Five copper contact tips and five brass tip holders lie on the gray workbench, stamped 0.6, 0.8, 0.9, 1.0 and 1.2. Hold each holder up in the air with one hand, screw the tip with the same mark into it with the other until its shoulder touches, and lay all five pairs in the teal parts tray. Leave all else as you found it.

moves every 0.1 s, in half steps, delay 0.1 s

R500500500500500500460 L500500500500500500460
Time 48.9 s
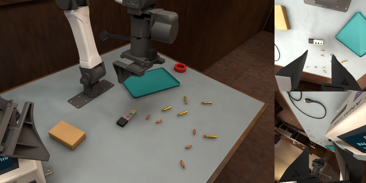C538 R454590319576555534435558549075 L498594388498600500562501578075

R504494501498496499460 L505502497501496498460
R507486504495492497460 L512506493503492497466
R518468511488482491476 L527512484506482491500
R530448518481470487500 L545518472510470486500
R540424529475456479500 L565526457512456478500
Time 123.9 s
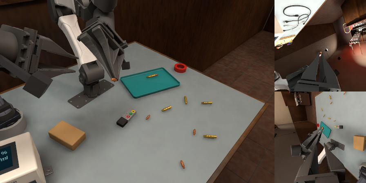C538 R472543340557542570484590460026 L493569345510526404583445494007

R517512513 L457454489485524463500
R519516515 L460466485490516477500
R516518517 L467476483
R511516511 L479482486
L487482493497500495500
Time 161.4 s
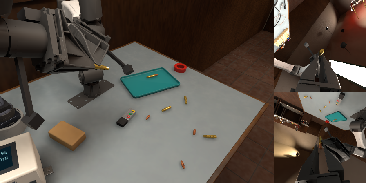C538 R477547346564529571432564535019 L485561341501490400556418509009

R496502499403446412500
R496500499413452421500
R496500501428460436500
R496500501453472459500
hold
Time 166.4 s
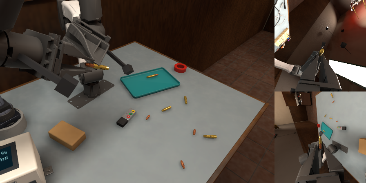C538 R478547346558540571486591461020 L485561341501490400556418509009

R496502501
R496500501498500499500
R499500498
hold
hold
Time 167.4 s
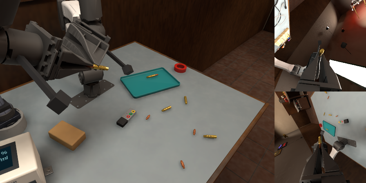C538 R478548346559535573460591488007 L485561341501491400556418508009

R499494502599554588500
R498492506601552589500
R498492506601552589500
R501490504599552586500
R501490504601552587500
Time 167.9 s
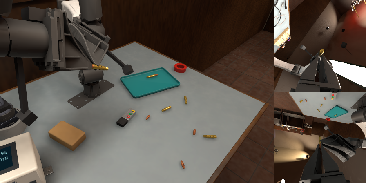C538 R477548346569525568428528563007 L485561341501491400556418508009

R503490505601554587500
R503488505601554587500
R505488503601554587500
R506490502602554585500
R504490501602554585500
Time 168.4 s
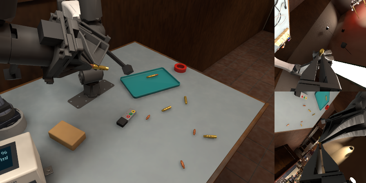C538 R478548346578528556472436571007 L485561341501491400556418508009

R504492501601554587500
R506494500601554587500
R506494500600554584500
R504496499590550575500
R505496497571540560500
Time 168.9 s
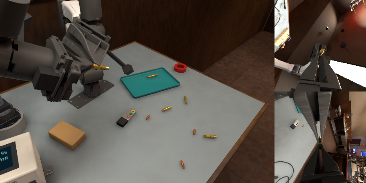C538 R478547346577541549545411505007 L485561341502490400556418509009

R505496495525516521500
R505496495480492480513
R502494501442468445500
R501494504419456425500
R501494502407450413500
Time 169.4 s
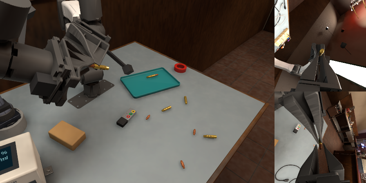C538 R478547346577541549544410506020 L485561341502490400556418509009

R502496499402448410500
R502496501400446409500
R499496504400444409500
R498496506401444412500
R497496503401446412500
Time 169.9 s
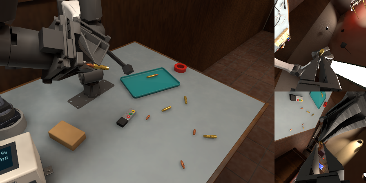C538 R478547346578527556470437572020 L485561341501490400556418509009

R498494501404446410500
R498492501402444408500
R498494501400444407500
R498496501400444409500
R496500499399444411500
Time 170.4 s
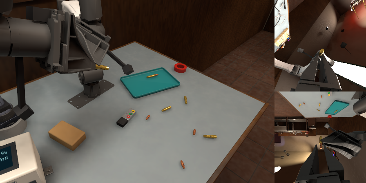C538 R478547346569524568428530562020 L485561341501490400556418509009

R496502499401444412500
R496504499399444411500
R496504499403446414500
R496502501413452423500
R495500503426460435500
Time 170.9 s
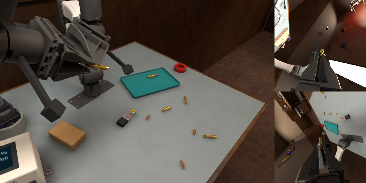C538 R478547345560536572461591487020 L485561341501490400556418509009

R496498501453474459500
R498500501477486479500
R496500501
hold
hold
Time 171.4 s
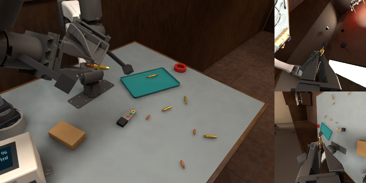C538 R478547345558541570487590459020 L485561341501490400556418509009

hold
hold
R496504501520512520488
R496504501543524540500
R496502499570538564500
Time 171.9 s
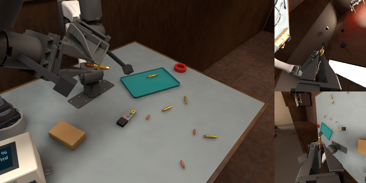C538 R478547346558540571480591464009 L485561341501490400556418509009

R496502501585548578497
R494500507593552587500
R497498503598554590500
R496498507600554591500
R496496509600552591500
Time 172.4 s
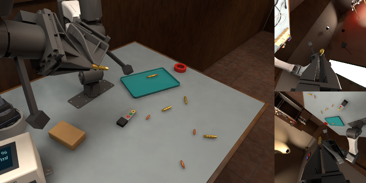C538 R478548345565529570432563537007 L485561341501491400557418508009

R496496509600552591500
R497494510601552589500
R497494510601552589500
R500492508599552588500
R500492508601554589500
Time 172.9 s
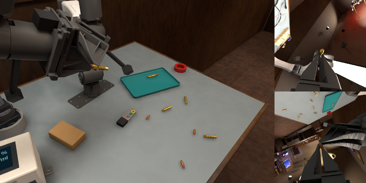C538 R477548346574526561446470579007 L485561341501491400557418508009

R500492506601554589500
R502492507601554589500
R502496507601552589500
R503496505601554589500
R503496505599554586500
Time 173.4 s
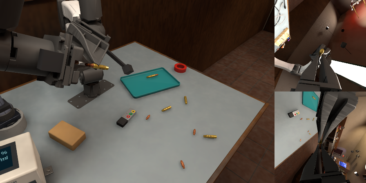C538 R477547346578536552518409537007 L485561341501490400556418509009

R503498503587548577500
R502500499571538560500
R502500501527514522500
R502500501480488482512
R499500502442466447500
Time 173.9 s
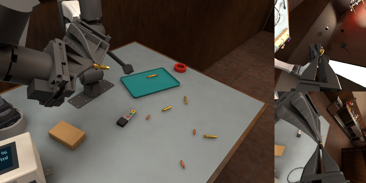C538 R478547346574544551558420484007 L485561341502490400556418509009

R498498506419452425500
R498498506407446413500
R501498502404446410500
R501500502404444410500
R499500504404442409500
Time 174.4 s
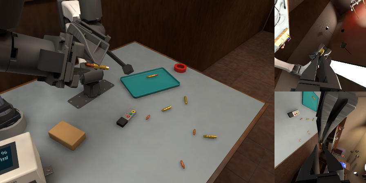C538 R477547347578533554501414551019 L485561341501490400556418509009

R499500502404442409500
R499498502404444409500
R499498502402444408500
R498494501403444406500
R498494499403444406500
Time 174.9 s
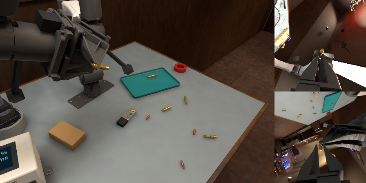C538 R477548347572526565436489576019 L485561341501490400556418509009

R497496497402444408500
R499500498402444410500
R499500498402444410500
R499500498402444410500
R498500499406444411500
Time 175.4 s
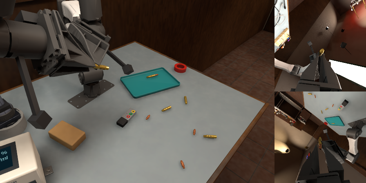C538 R478548346562531572439576520019 L485561341501490400556418509009

R498500501413450421500
R495500503429458434500
R496500501454474457500
R495502503477486479500
hold
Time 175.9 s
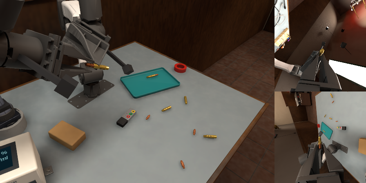C538 R478547346558540571485591461019 L485561341501490400556418509009

hold
R498500501520512520489
R498500501543524540500
R498498499570538564500
R498500499583546576497
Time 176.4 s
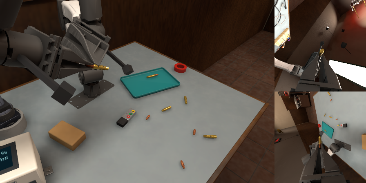C538 R478548346558538572471592475007 L485561341501491400556418508009

R497498505583546576500
R497498503571540566500
R497496503546526543500
R497498503525512523512
R500498500
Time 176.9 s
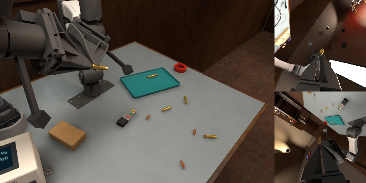C538 R477548346563529572434568530007 L485561341500491400557418508009

hold
R502496501
hold
hold
R501500502499498498500
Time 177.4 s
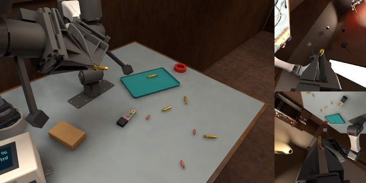C538 R477547346563529572433566533019 L485561341500491400557418508009

R502500501480488482500
R503500497456476462500
R503502497431464438500
R503502497417454424500
R500502500419454425500
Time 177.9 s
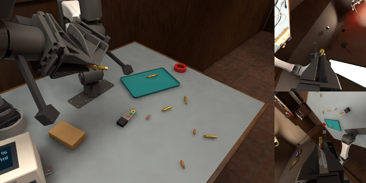C538 R478547346560533572450586502019 L485561341500491400557418508009

R495502503430460436500
R496500501453474459500
R496500501
hold
hold
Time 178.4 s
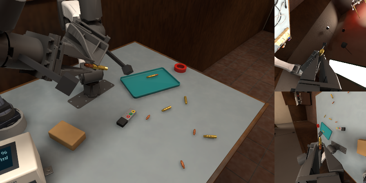C538 R478548346558541571486590459019 L485561341500491400557418508009

hold
hold
hold
R492496492 L507500506498500499500
R486490484 L515506512498500501500
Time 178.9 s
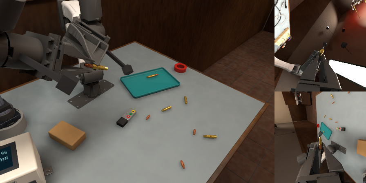C538 R478547346558541571486590459019 L485561341500491400557418508009

R475484477500500500500 L530518518500494506500
R469480467501502502500 L550528523505486514500
R469480467 L573536528508472525500
R476486475501502502500 L593544533511460536500
R485494486 L603554540512452547500
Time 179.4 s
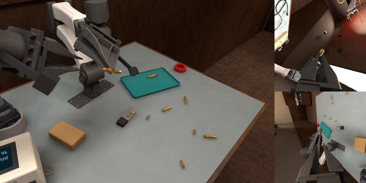C538 R473544341558541570485590460019 L495566345513494401563424512009

L610556552511444551500
L607552564507440552500
L602552575504438549500
L595554585502436548500
L587556593500436548500
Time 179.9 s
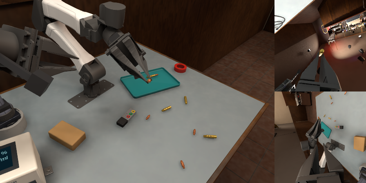C538 R472543340558541570485590460019 L518580358551515415578450539009

L577556599498434547500
L568556603498434545500
L560554609497432545500
L550550615495430542500
L541548618492428537500
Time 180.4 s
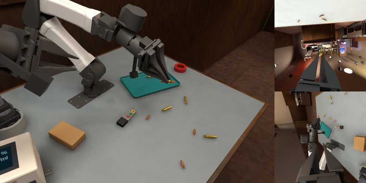C538 R472543340558541570485590460019 L533593380576538448562477575009

L530548620493428535500
L518548621491428535500
L509548622491426533500
L498548624492424531500
L488546623492424529500
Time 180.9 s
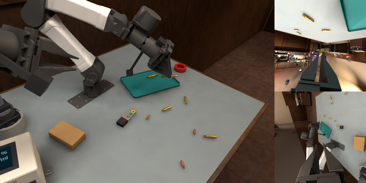C538 R472543340558541570485590460019 L537605406580559489518494598009

L478542622492424529500
L473538619493424527500
L470542606494430523500
L468548589495440517500
L477556562497458512500
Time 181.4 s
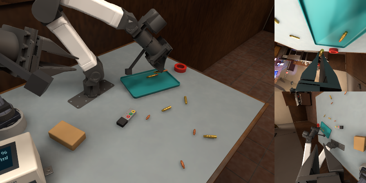C538 R472543340558541570485590460019 L531616430561575525464498593009

L486566538498474506500
L492564516
L494552507
L498534501
L500526500
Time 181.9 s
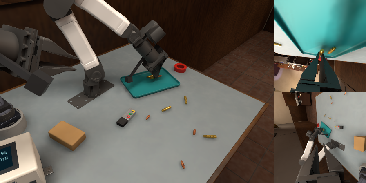C538 R472543340558541570485590460019 L528628436553578533451497587009

L499522502
L498520501
hold
hold
hold
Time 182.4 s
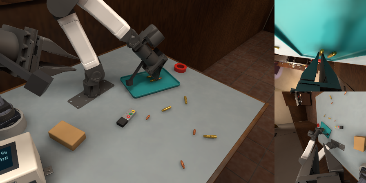C538 R472543340558541570485590460019 L529631436555577533451497587009

hold
hold
L494506498
L494504498499498504513
L494504500
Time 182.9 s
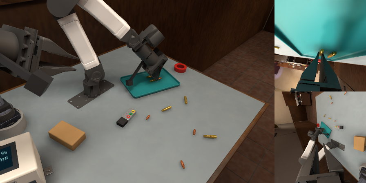C538 R472543340558541570485590460019 L529631436555577533451497587009

hold
hold
L494502498
L496494499
L499482502
